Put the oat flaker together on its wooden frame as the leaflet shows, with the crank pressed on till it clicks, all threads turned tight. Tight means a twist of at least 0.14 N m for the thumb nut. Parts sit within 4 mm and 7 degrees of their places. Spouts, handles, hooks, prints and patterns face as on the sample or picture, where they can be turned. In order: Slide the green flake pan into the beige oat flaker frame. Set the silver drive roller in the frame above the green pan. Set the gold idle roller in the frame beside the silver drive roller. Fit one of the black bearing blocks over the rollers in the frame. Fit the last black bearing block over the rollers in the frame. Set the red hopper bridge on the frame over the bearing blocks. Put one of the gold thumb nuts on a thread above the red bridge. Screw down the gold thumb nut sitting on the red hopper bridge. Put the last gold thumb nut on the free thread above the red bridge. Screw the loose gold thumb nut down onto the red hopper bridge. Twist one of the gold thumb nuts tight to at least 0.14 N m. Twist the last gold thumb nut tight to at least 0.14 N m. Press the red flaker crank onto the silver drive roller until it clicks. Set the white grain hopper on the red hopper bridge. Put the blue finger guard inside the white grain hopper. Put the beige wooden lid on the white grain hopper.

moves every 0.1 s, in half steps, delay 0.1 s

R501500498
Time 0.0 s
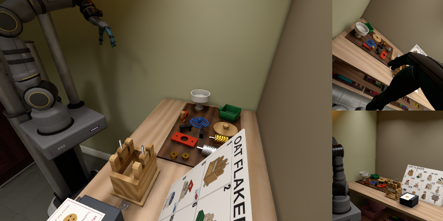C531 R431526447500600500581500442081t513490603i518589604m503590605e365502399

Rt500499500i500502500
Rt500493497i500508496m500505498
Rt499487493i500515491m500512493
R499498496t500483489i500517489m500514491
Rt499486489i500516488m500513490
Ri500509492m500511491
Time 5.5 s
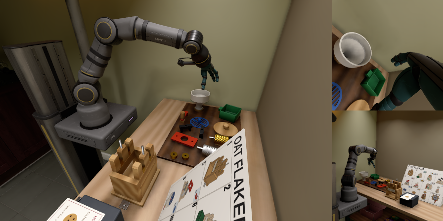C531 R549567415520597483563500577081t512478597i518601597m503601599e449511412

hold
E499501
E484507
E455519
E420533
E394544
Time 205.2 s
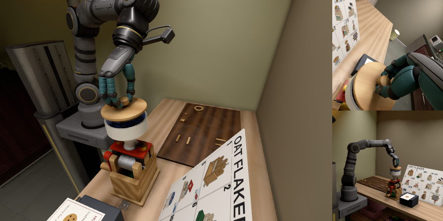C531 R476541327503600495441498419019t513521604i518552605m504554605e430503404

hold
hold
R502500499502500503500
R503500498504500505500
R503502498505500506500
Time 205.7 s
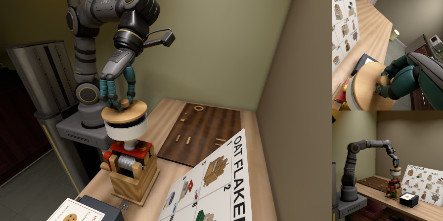C531 R476542327502600495441498419019t513521604i518552605m504554605e430503404

R502502499505500506500e523506507
R500504497e515504506
R500508500t502510498e506502505
R499512498
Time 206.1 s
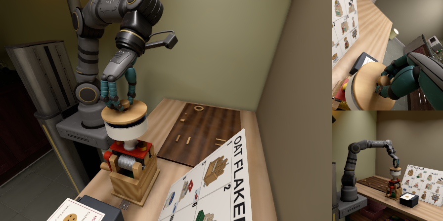C531 R477542327499600498441498419019t513521604i518552605m504554605e434504405

R500514500
R502514499
R502512499
R502508499
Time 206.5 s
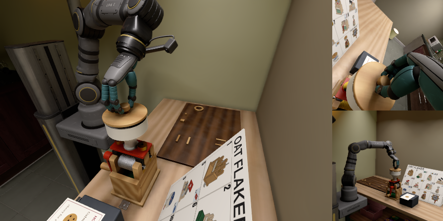C531 R477545327499600498441497419020t513520604i518552605m504553605e434504406

hold
hold
hold
R499500498t501505499i499496499
R499502498t500499500i500499500m500499500
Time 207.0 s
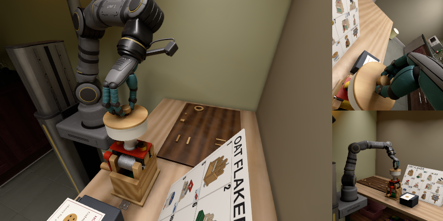C531 R477546327499600498441497419019t513520604i518552605m504553605e434504406

Ri500501500m500501500
Rt500499500i500502500m500502500
R502500499t500498500i500502500m500503500
R502494499t500497500i500503500m500504500
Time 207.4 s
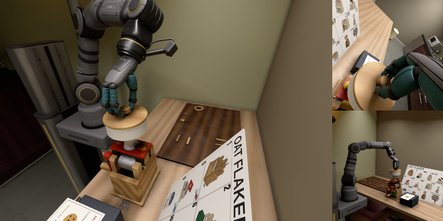C531 R476546327499600498441498419023t513519604i518554606m504555605e434504406

R502474499t500493500i500510500m500510500
R498452501t500488500i500515500m500514500
R487436515t500485500i500518500m500517500
R472434532t500483500i500518500m500517500
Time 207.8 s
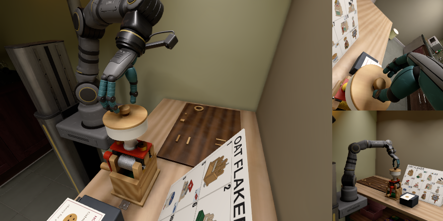C531 R476541327499600498441497419045t513509605i518566606m504567606e435504405

R454448551i500513500m500513500
R441466564t500495499
R441478564
R446482557500500500500
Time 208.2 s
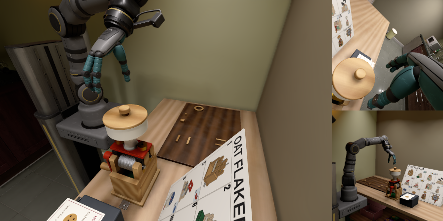C531 R470533335499600498441498419073t513496605i518582606m504582606e419502400

R460486546
R471492535
R482494522t500500501e478504504
R488496514e487500510
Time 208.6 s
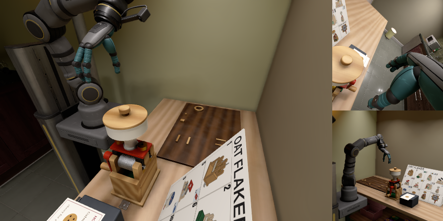C531 R461530345499600497441498419073t513496604i518582606m504582606e404504394

R493498508e495500509
hold
hold
hold
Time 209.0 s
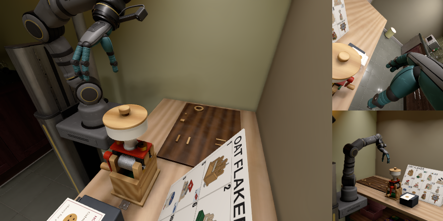C531 R460529346499600498441498419073t513496605i518582606m504582606e402504395

hold
hold
hold
hold
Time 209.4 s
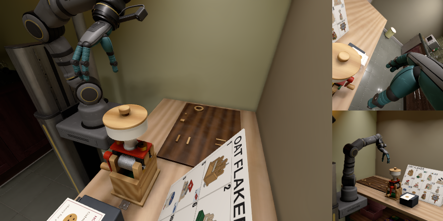C531 R460529346499600498441498419073t513496605i518582606m504582606e402504395

hold
hold
hold
hold
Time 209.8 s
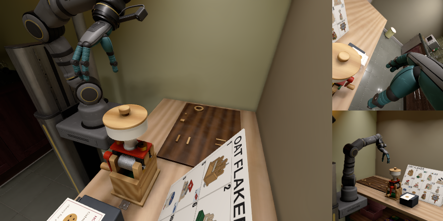C531 R460529346499600498441498419073t513496605i518582606m504582606e402504395

done
